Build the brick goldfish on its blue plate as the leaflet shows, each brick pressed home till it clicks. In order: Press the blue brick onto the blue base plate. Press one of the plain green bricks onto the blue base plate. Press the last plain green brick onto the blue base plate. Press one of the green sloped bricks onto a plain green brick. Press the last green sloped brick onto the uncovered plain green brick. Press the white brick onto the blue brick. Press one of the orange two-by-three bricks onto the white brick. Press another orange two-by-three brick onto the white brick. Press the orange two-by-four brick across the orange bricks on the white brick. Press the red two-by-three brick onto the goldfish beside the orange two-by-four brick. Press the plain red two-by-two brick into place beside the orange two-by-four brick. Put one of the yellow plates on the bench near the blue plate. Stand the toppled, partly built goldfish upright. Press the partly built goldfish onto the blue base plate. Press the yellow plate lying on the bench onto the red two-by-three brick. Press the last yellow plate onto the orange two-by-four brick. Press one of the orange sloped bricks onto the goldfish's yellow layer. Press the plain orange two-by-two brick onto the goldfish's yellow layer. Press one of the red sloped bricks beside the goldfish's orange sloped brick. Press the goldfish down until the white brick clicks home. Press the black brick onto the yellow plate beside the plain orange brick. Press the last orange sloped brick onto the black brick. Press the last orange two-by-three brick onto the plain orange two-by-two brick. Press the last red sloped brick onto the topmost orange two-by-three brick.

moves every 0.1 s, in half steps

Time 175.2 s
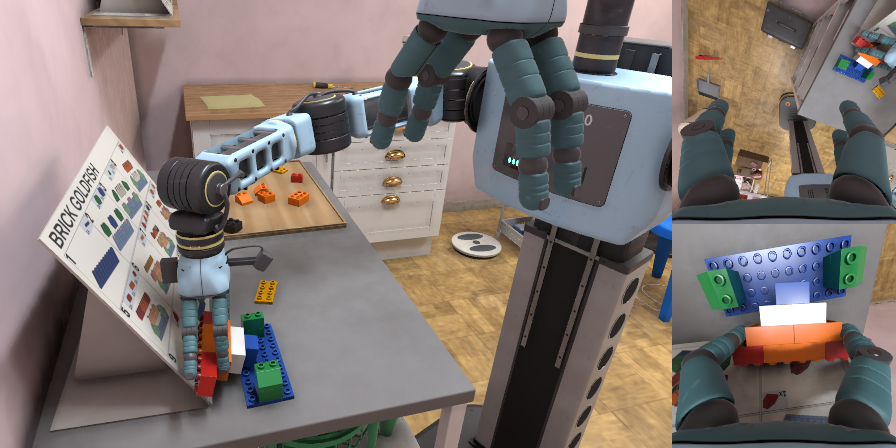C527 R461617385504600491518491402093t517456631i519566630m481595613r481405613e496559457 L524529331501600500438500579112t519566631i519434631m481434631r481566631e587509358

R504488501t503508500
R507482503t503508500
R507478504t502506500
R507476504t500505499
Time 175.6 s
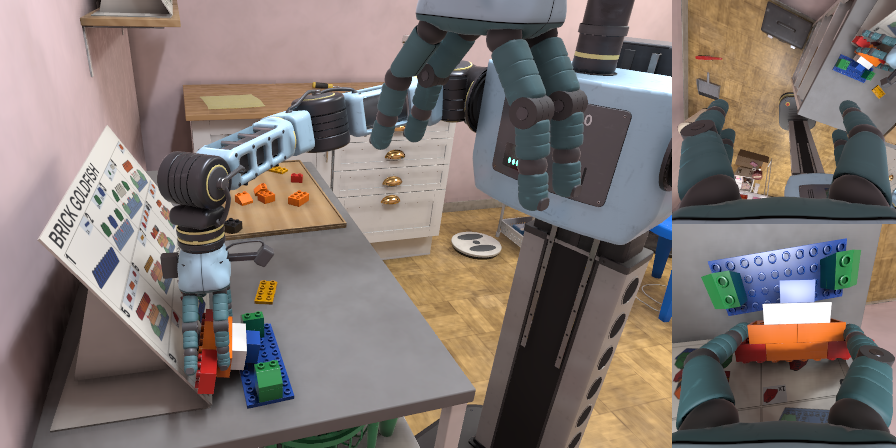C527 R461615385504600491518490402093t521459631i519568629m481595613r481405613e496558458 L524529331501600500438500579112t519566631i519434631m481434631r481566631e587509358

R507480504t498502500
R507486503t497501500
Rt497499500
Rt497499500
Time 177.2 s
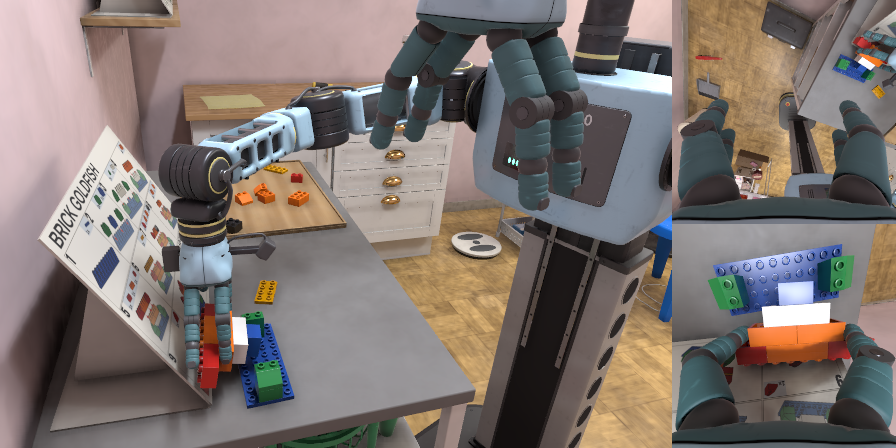C527 R462613385504600491518491402093t517458630i519568629m481595613r481405613e496557458 L524529331501600500438500579112t519566631i519434631m481434631r481566631e587509358

Rt501499501
Rt503498501
Rt503499501
Rt503501501
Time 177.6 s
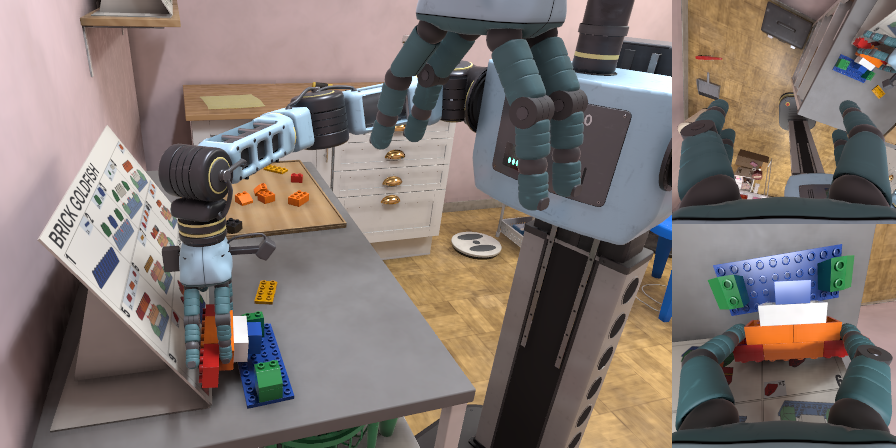C527 R462613385504600491518490402094t519454631i519565630m481595613r481405613e496557458 L524529331501600500438500579112t519566631i519434631m481434631r481566631e587509358

Rt502504500
Rt500507500
Rt498506500
hold
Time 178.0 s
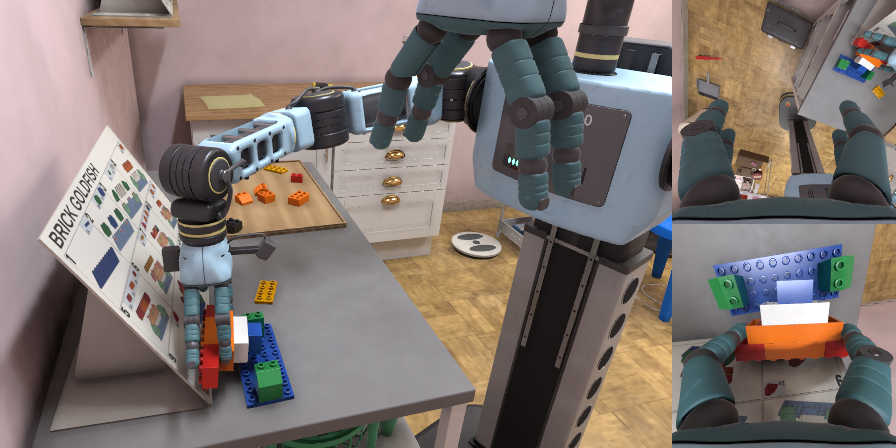C527 R462613385504600491518490402093t519457632i519566630m481595613r481405613e496557458 L524529331501600500438500579112t519566631i519434631m481434631r481566631e587509358

Ri500495502
Rt500503500
Rt500506499i500497501
Rt500511500
Rt500510500i500496501
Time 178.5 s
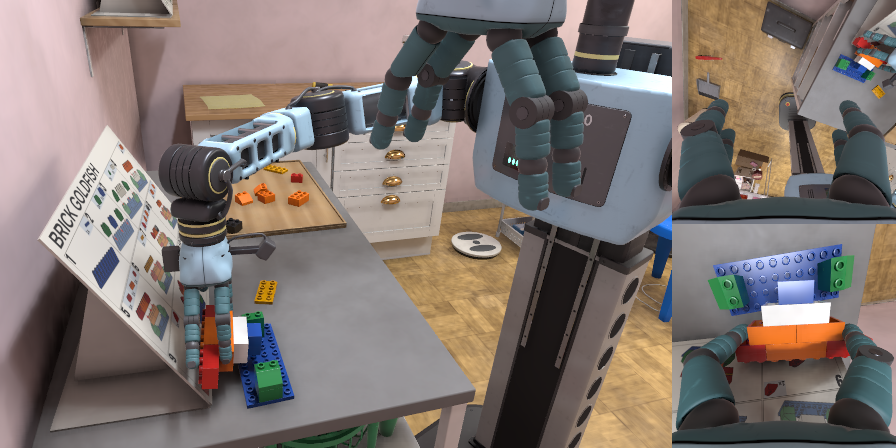C527 R462613385504600491518490402093t519459631i519568629m481595613r481405613e496557458 L524529331501600500438500579112t519566631i519434631m481434631r481566631e587509358

Rt500508500i500493502
Rt500505500i500490504
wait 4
Ri500491503
hold
hold
R505492503
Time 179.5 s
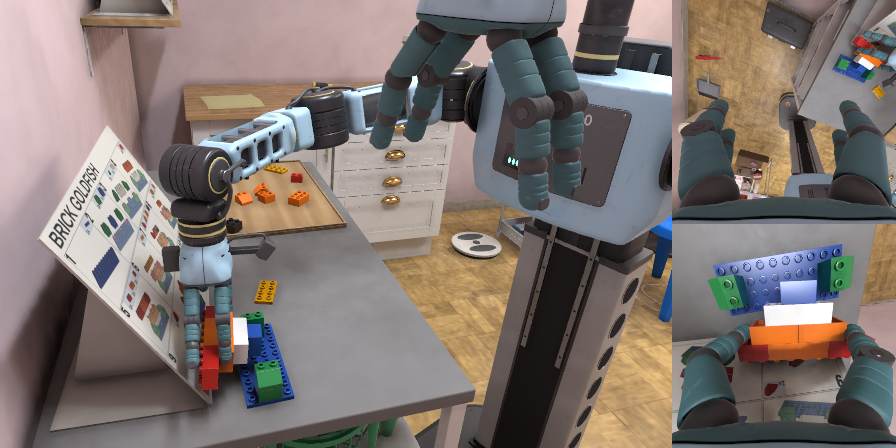C527 R462613385504600491518491402092t519461632i519569629m481595613r481405613e496557458 L524529331501600500438500579112t519566631i519434631m481434631r481566631e587509358

R507486503
R511478504500494500500
R518472506500488500500
R525470509500478500500
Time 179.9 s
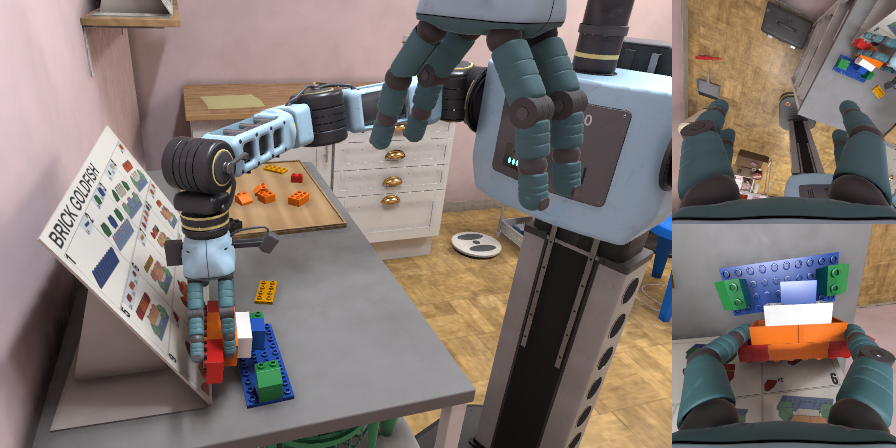C527 R463610386504600491522491403092t519461632i519569629m481595613r481405613e495556459 L524529331501600500438500579112t519566631i519434631m481434631r481566631e587509358

R533470509500470500500
R541478509499460502500i500490503
R547488509497452505500
R556494511495444512500
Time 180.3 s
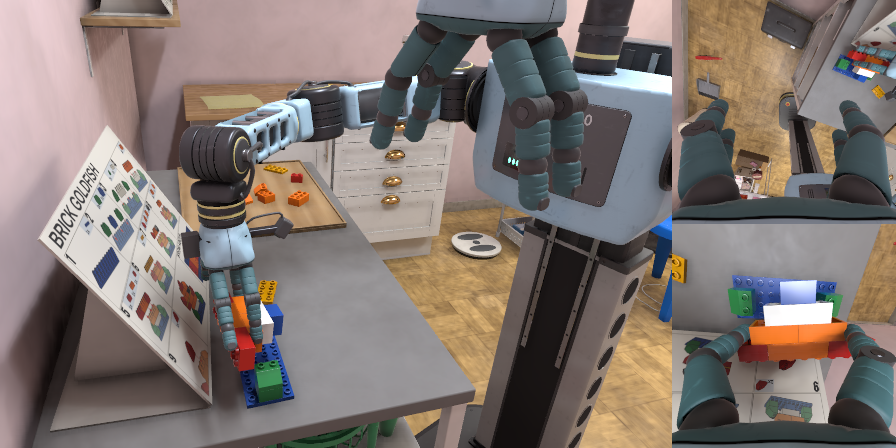C527 R469607387504600491542490410092t519460632i519569629m481595613r481405613e493556463 L524529331501600500438500579112t519566631i519434631m481434631r481566631e587509358

R560498512492438516500i500491503
R567498513487434522500
R571498514481430523500
R574498516473428527500
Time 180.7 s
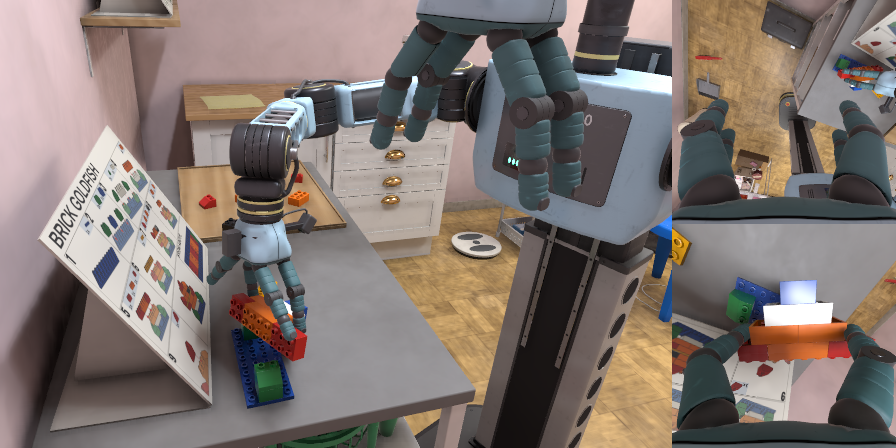C527 R479607388497599484571491431092t519460632i519569629m481595613r481405613e491557472 L524529331501600500438500579112t519566631i519434631m481434631r481566631e587509358

R576498517467426526500
R576498517461424526500
R574500519456426523500
R570502518451426520500
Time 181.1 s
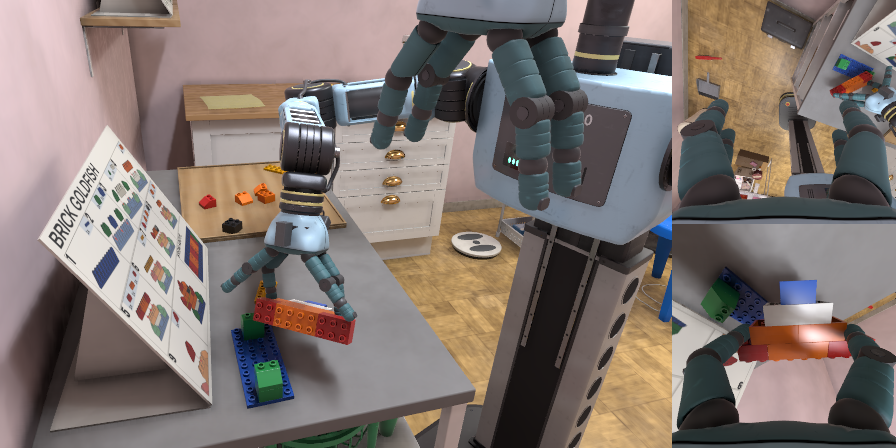C527 R490607390494592462594492466092t519460632i519569629m481595613r481405613e490559486 L524529331501600500438500579112t519566631i519434631m481434631r481566631e587509358

R564504520446430517500
R558506519443434511500
R550508519442438506500
R539510518443442501500
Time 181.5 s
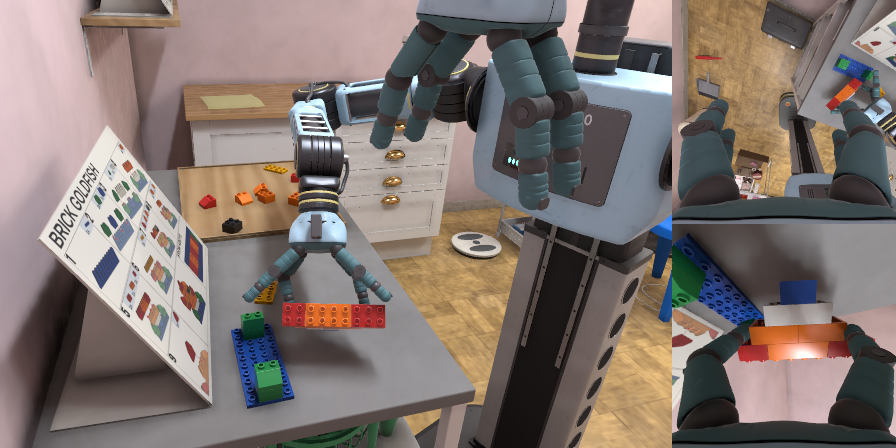C527 R499607392507577437600494503092t519460632i519569629m481595613r481405613e493563502 L524529332501600500438500579112t519566631i519434631m481434631r481566631e587509358

R528512514444450497500
R515512511445458494500
R506512509449468492500
R497512507453480491500i500490504
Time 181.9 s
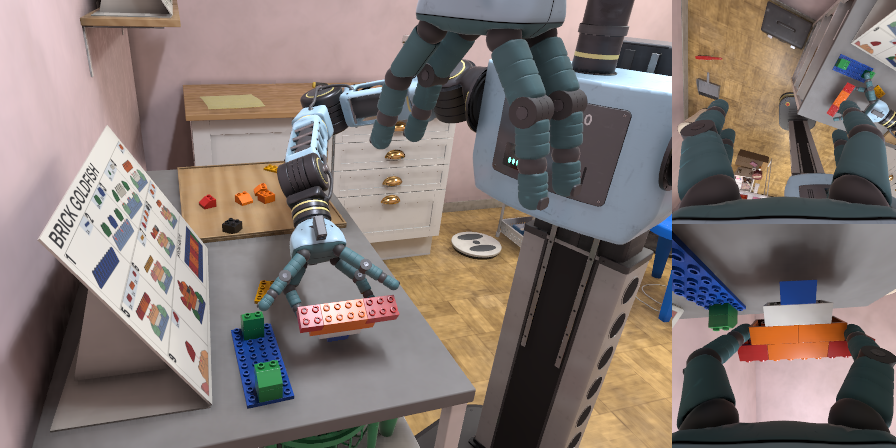C527 R502609394526557422596495528092t519460632i519569629m481595613r481405613e497566512 L524529332501600500438500579112t519566631i519434631m481434631r481566631e587509358

R496512507456488490500
R496512507463496490500
R497510507470500493500
R499508504476502495500t500506499
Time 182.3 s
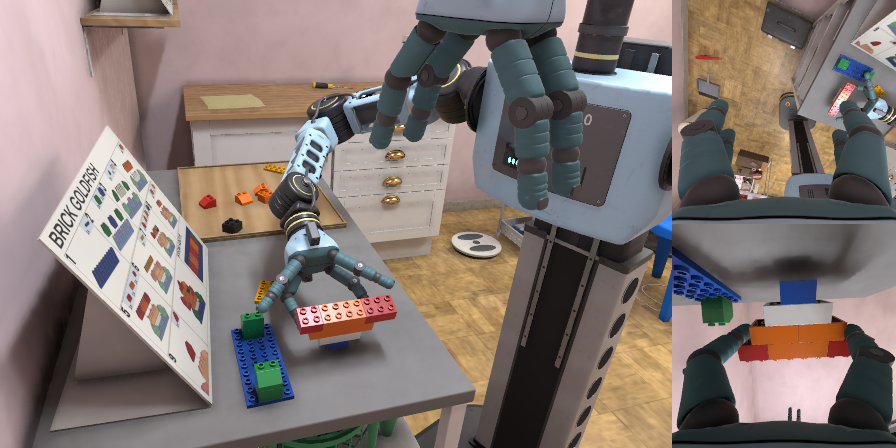C527 R502610394531540413595496532092t519460632i519569629m481595613r481405613e500572515 L524529332501600500438500579112t519566631i519434631m481434631r481566631e587509358

R500506502483502498500
R500504502
hold
hold
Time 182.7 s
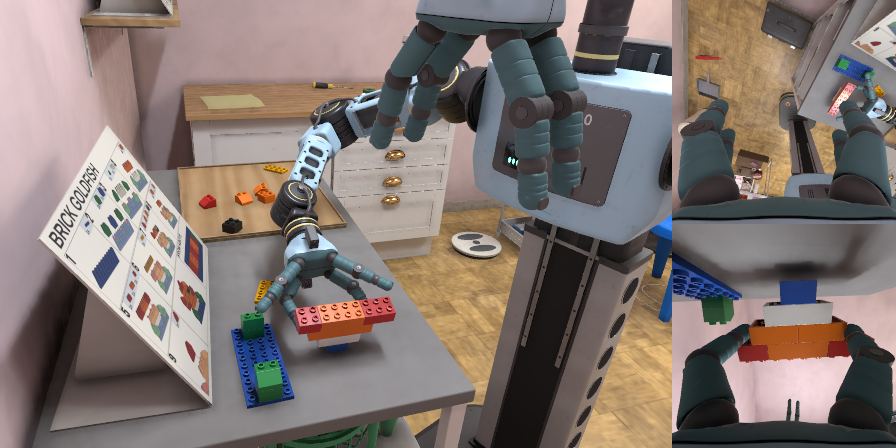C527 R501611395530534411595497531092t519460631i519569629m481595613r481405613e502575516 L524529332501600500438500579112t519566631i519434631m481434631r481566631e587509358

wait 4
R504498499
Ri501490503
Ri501490503
Ri501490503
hold
R502498500i501490504
Ri501490504
Ri501490504
R504500499
R504504501i501490503
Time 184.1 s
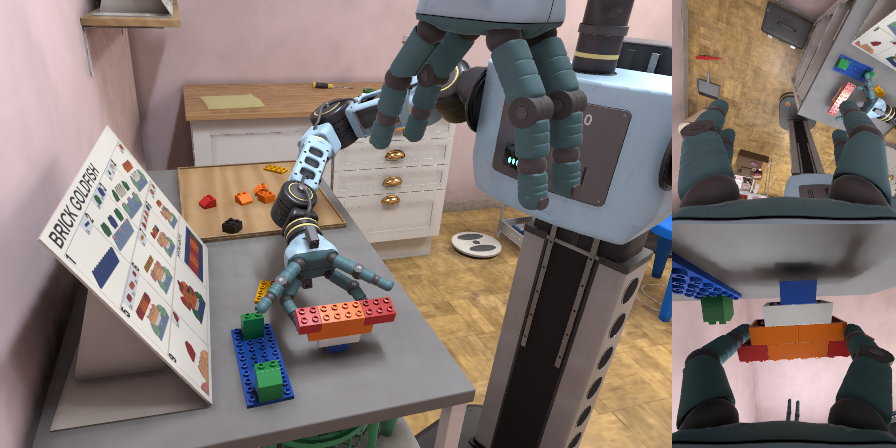C527 R501611394530534411595497531092t519460631i519569629m481595613r481405613e502575516 L524529332501600500438500579112t519566631i519434631m481434631r481566631e587509358

R504508501i501490503
R502508501i501490503
R500506502i501490504
R501504504i501490504
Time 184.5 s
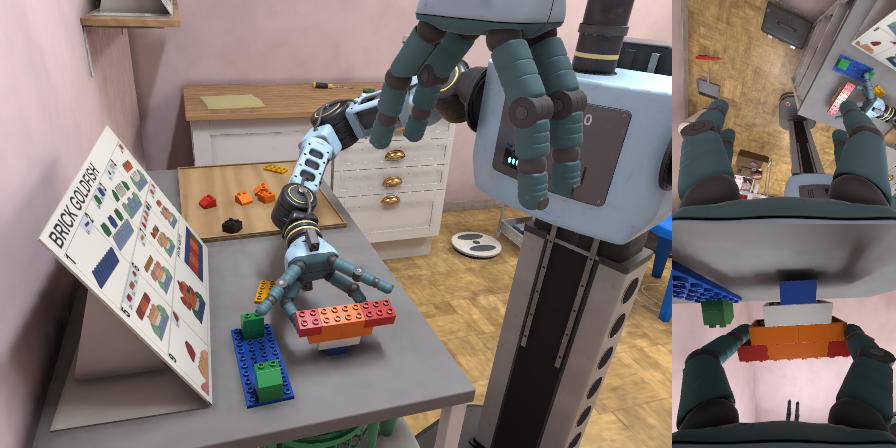C527 R501612395530534411595497531092t519460631i519569629m481595613r481405613e503576516 L524529332501600500438500579112t519566631i519434631m481434631r481566631e587509358

R499504506i501490504
R500504508i501490503
R498504511i501490503
R499504513i501490503
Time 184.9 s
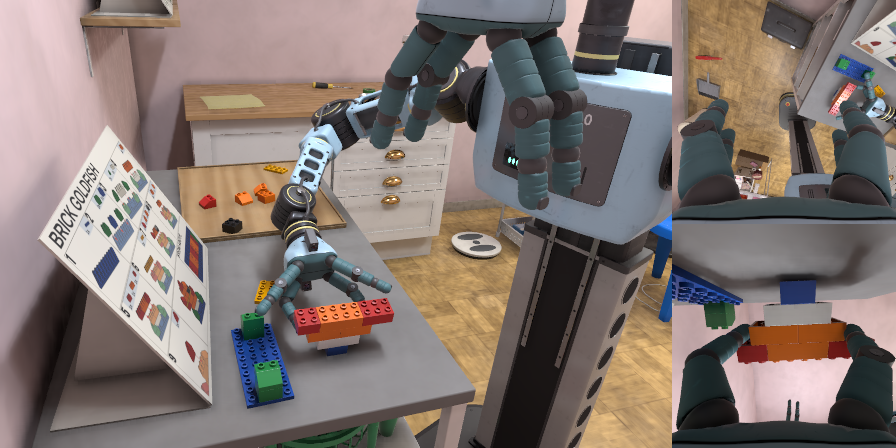C527 R501613396530534411595497531092t519460631i519569629m481595613r481405613e503576517 L524529332501600500438500579112t519566631i519434631m481434631r481566631e587509358

R498504511i501490504
R500504510i501490504
R500502508i501490504
Ri501490503
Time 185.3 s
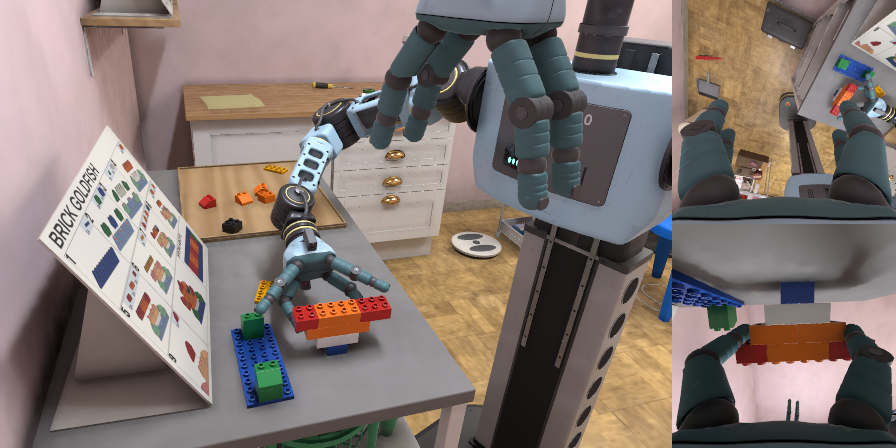C527 R500614397530534411595497531092t519460631i519569629m481595613r481405613e504576518 L524529332501600500438500579112t519566631i519434631m481434631r481566631e587509358

Ri501490503
R502500501500500500500i501490503
Ri501490503
Ri501490504
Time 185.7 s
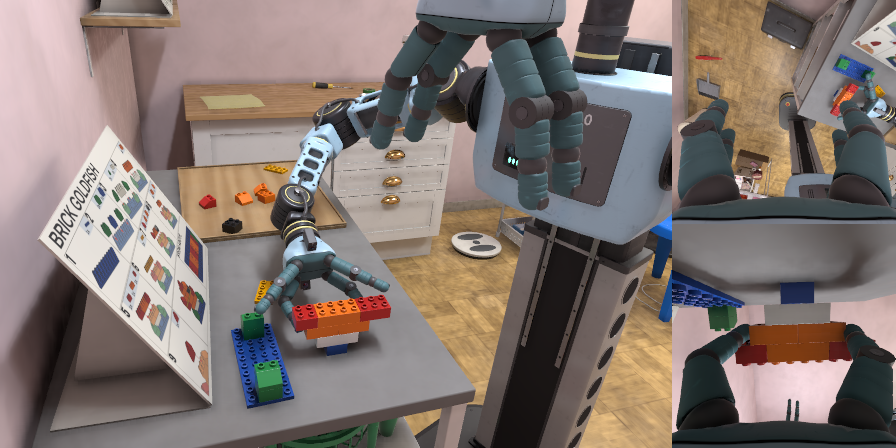C527 R500614398530534411595497531092t519460631i519568629m481595613r481405613e504576518 L524529332501600500438500579112t519566631i519434631m481434631r481566631e587509358

Ri501490504
Ri501490504
Ri501490503
Rt500490500i500506497
Rt500489499
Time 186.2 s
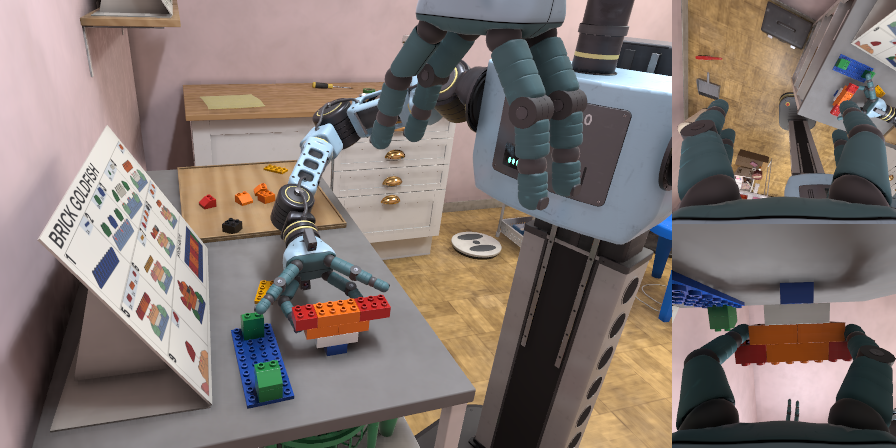C527 R500614398530534411595497531098t519456631i519570628m481595613r481405613e504576518 L524529332501600500438500579112t519566631i519434631m481434631r481566631e587509358

Rt500489499i500506497
R502498500t500492499i500506497
Rt500496500
Rt500497501
Rt500498501i500502499
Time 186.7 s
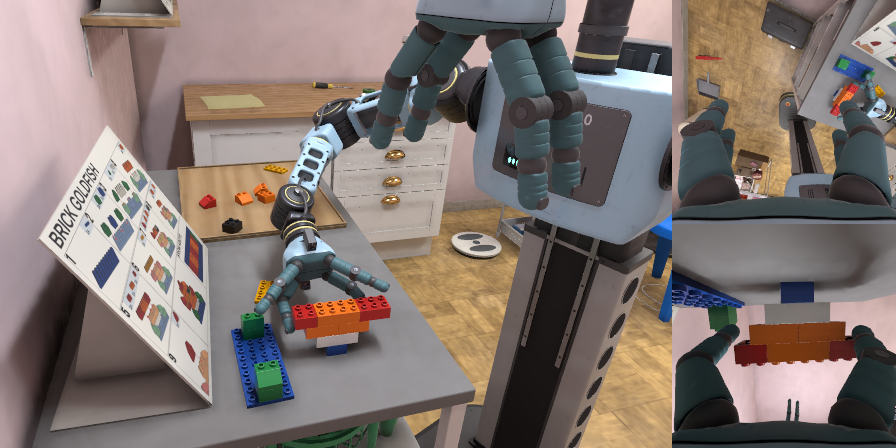C527 R500614398530534411595497531112t519445631i519577625m481595613r481405613e504576518 L524529332501600500438500579112t519566631i519434631m481434631r481566631e587509358

hold
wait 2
R501498504
R498498511
R497496523
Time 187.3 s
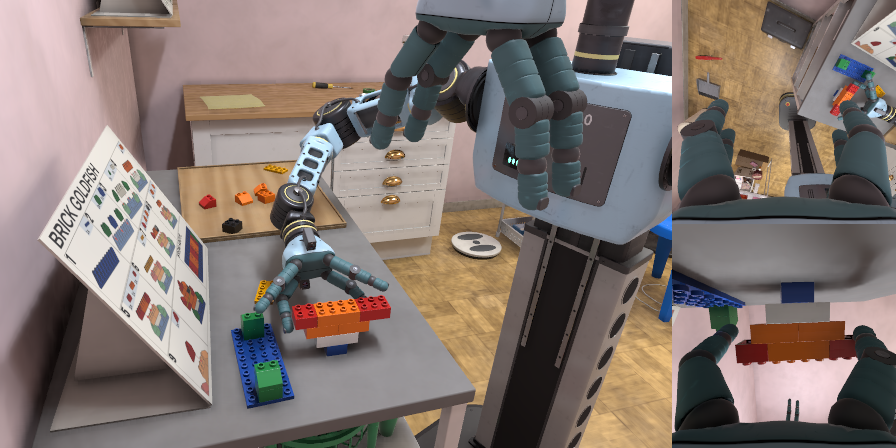C527 R500614398530534411595497531112t519444631i519577625m481595613r481405613e504575519 L524529332501600500438500579112t519566631i519434631m481434631r481566631e587509358

R494492534
R492486543i500500501
R490480545i500499501
R493478541i500499501
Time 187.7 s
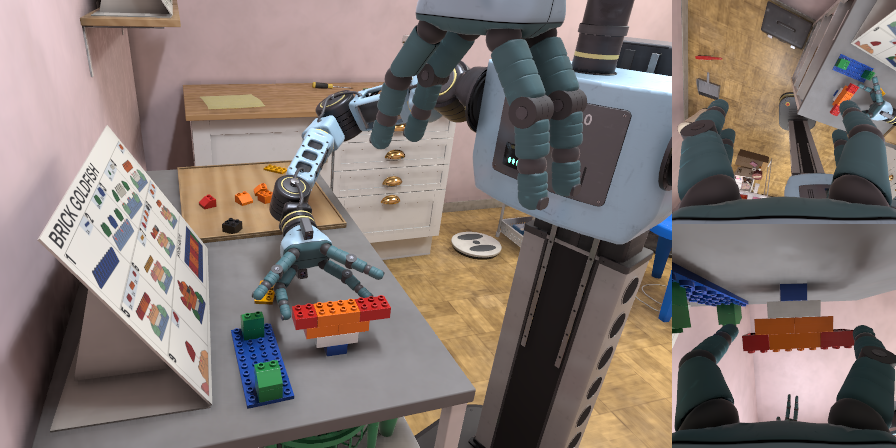C527 R498612405530534411595497531112t519444631i519577625m481595613r481405613e505572523 L524529332501600500438500579112t519566631i519434631m481434631r481566631e587509358

R495476532i500501500
R498482519i500501500
hold
hold
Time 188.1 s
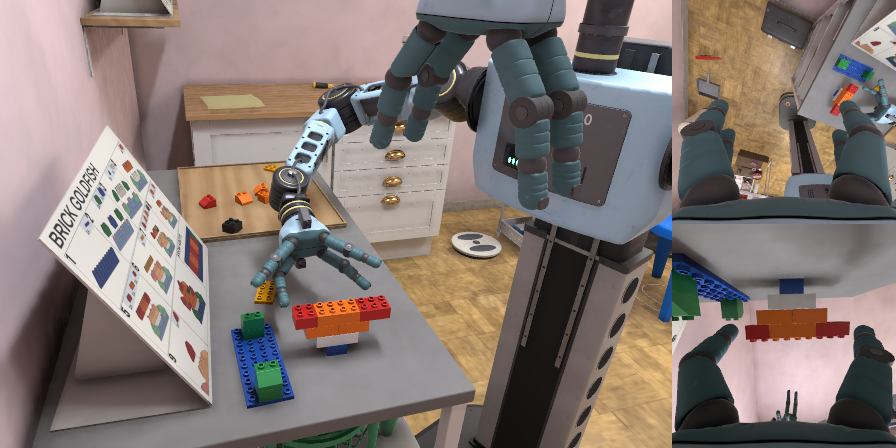C527 R498610408530534411595497531112t519444631i519578625m481595613r481405613e506569526 L524529332501600500438500579112t519566631i519434631m481434631r481566631e587509358

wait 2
Rt500499500i500499500m500498501r500501501
Rt500497500i500496502m500492507r500508507
Rt500493500i500492504m500482513r500518513
Rt500492500i500490505m500476515r500525516
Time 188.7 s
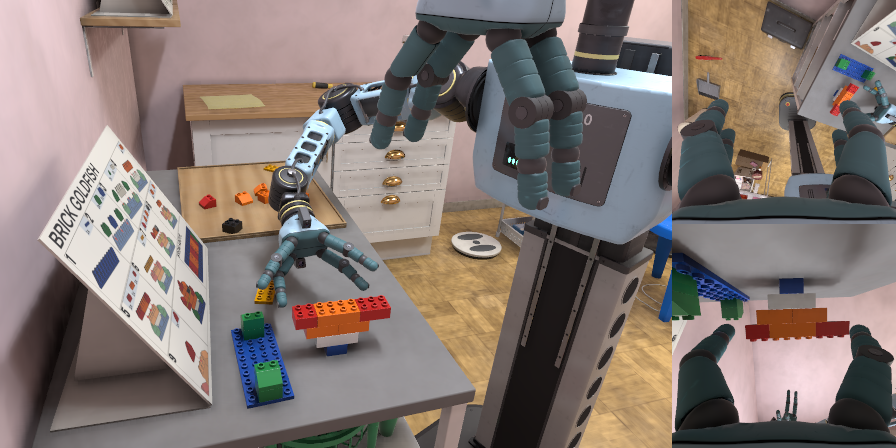C527 R498609408530534411595497531112t519439631i519573628m481584622r481416622e506569526 L524529332501600500438500579112t519566631i519434631m481434631r481566631e587509358

Rt500493500i500491504m500479512r500522512
Rm500486507
hold
hold
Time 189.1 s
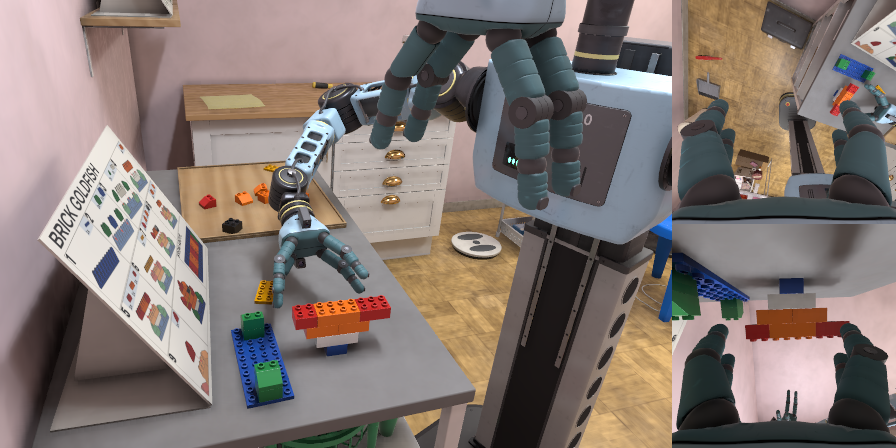C527 R498609408530534411595497531112t519434631i519566631m481567631r481434631e506569526 L524529332501600500438500579112t519566631i519434631m481434631r481566631e587509358

hold
R501474498504494501500t500512499i500488500m500488500r500513500
R503450493511484504500t500512500m500488500
R507432484523464511500t500511500i500489500m500489500r500512500
R509432475536448520500t500511500i500489500m500489500r500511500
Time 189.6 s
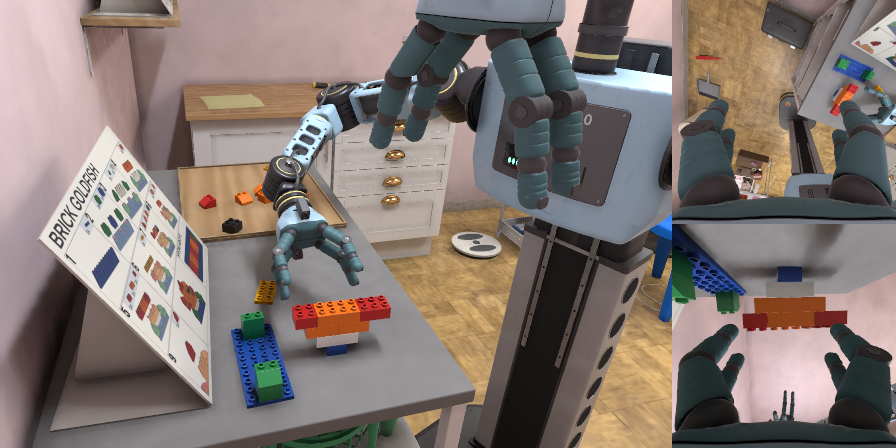C527 R498604407536538415592497538094t519446631i519555631m481555631r481446631e504567524 L524529332501600500438501579112t519566631i519434631m481434631r481566631e587509358

R510442471546434530500t500511500i500489500m500489500r500512500
R509456469550428538500t500511500i500489500m500489500r500512500
R511468469549424544500t500511500i500489500m500489500r500512500e439482348
R514478470546424549500t500511500i500489500m500489500r500512500e451472345
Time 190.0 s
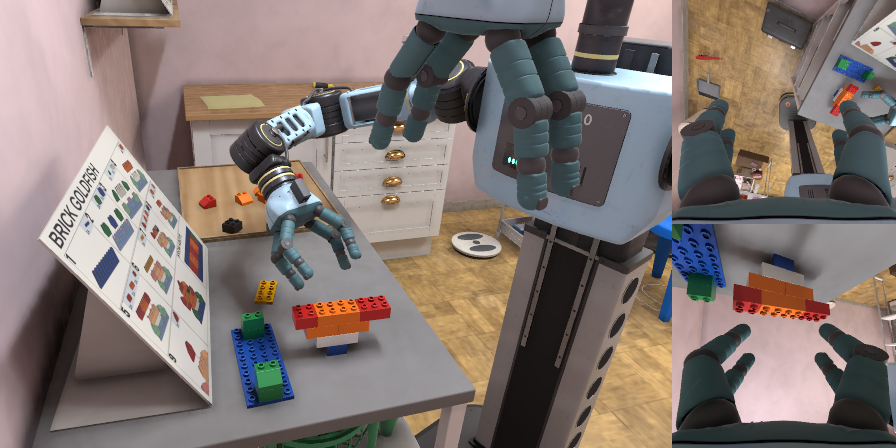C527 R500597403554563443573498568068t519459632i519543631m481543631r481459631e495567507 L524529332501600500438501579112t519566631i519434631m481434631r481566631e587509358

R518484471540422554500t500511500i500489500m500489500r500511500
R521490475534422558500t500505500i500490500m500490500r500505500
R521496477528422559500t500504500i500495500m500495500r500504500
R520502481523422562500t500503499i500497499m500497499r500504499
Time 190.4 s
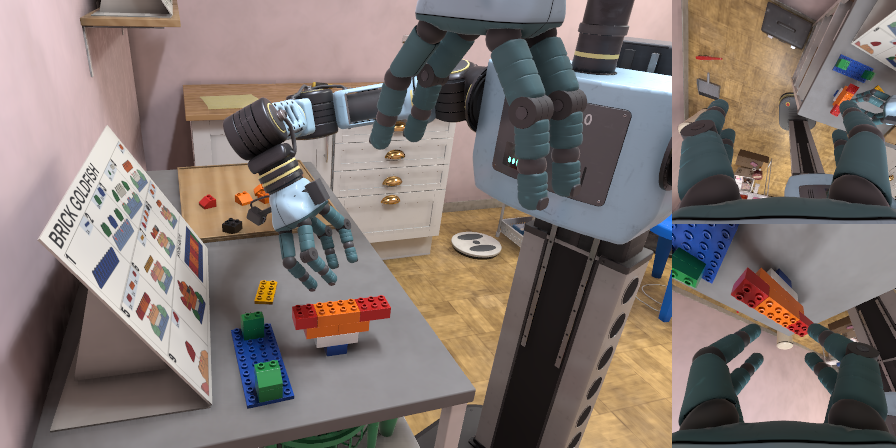C527 R502596400548585479541499591047t519469632i519532632m481532632r481468631e491562486 L524529331501600500438501579112t519566631i519434631m481434631r481566631e587509358

R521508483515422564500t500508498i500491498m500491498r500511498
R519512485509422564500t500500499i500499500m500499500r500501500
R518516488502426559500t500498500
R514518490498434554500
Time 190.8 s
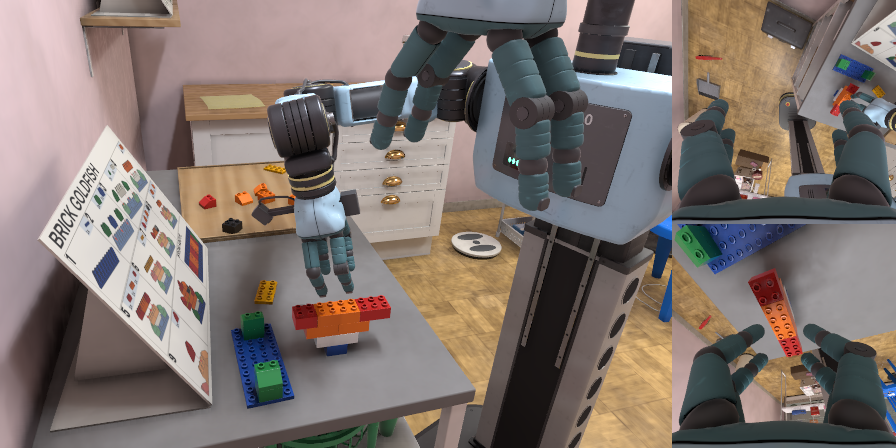C527 R504598398521598500501500600041t519471630i519529631m481529631r481472631e491557474 L524529331501600500438500579112t519566631i519434631m481434631r481566631e587509358

R511518493496448542500
R507516496495462530500
R506512499496478517500
R504508501498488509500
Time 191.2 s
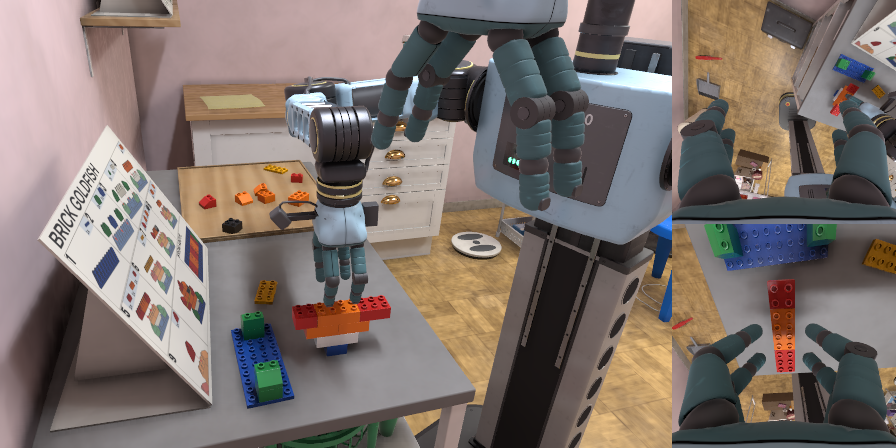C527 R504601397502600500477500597044t519470631i519530631m481530631r481470631e491556472 L524529331501600500438500579112t519566631i519434631m481434631r481566631e587509358

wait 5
R500498502
R500500502
hold
hold
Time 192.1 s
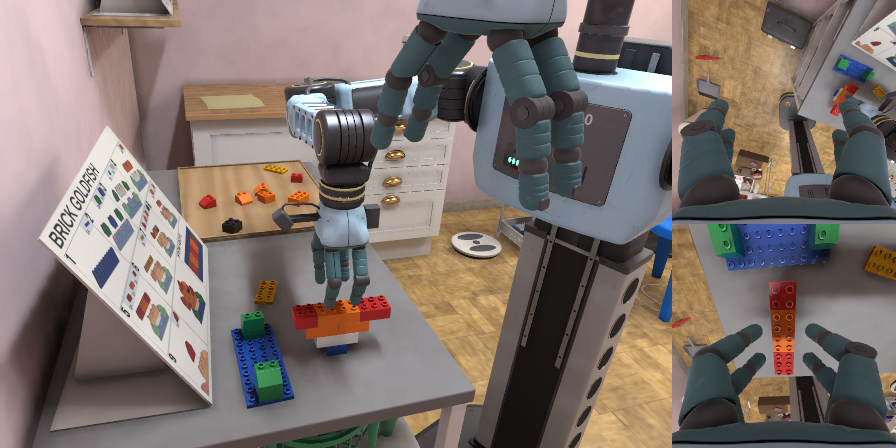C527 R504602397500600500474500597044t519470631i519530631m481530631r481470631e491556472 L524529331501600500438500579112t519566631i519434631m481434631r481566631e587509358

hold
R502516500i500499500m500498500r500501500
R502532500t500504500i500493499m500492499r500507499
R502546500t500500501i500499500m500499500r500501500
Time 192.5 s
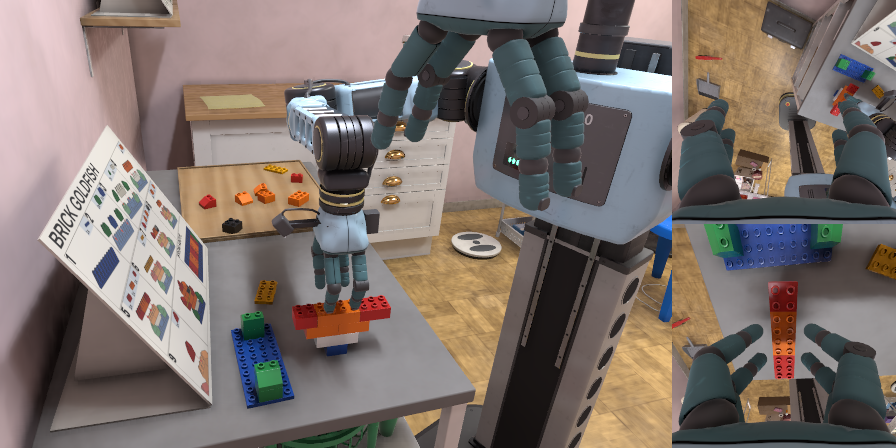C527 R504604397500600500475500597039t519472631i519527631m481526631r481473631e491557472 L524529331501600500438500579112t519566631i519434631m481434631r481566631e587509358

R502548500t500505499i500492498m500492498r500508498
R502538501t500500501i500501500m500502500r500498500
R502524501t500499500
Rt500498501r500496501
